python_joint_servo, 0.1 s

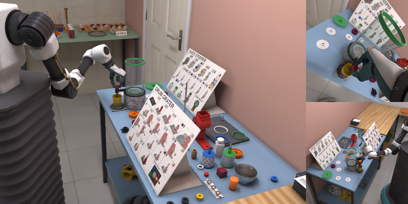R joints 24 -2 81 -27 -87 53, 530 -288 140, -5 8 -100, 57 -82 -10, 7, tips 16 32 124, 15 63 125, 7 45 63, -10 43 56, -22 42 51. Torso joints 424. Base. Camera -923 -819 822, 87 19 -45, 24 -97 4
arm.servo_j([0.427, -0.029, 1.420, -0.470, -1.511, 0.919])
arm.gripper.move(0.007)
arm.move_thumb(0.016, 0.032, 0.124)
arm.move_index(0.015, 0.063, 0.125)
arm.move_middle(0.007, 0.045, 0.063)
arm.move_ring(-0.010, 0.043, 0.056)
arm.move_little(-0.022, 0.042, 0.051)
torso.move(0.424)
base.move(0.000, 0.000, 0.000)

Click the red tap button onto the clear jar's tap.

arm.servo_j([0.445, -0.013, 1.400, -0.419, -1.537, 0.916])
arm.gripper.move(0.000)
arm.move_thumb(0.022, 0.076, 0.098)
arm.move_index(0.025, 0.020, 0.098)
arm.move_ring(-0.010, 0.043, 0.057)
arm.move_little(-0.021, 0.042, 0.052)
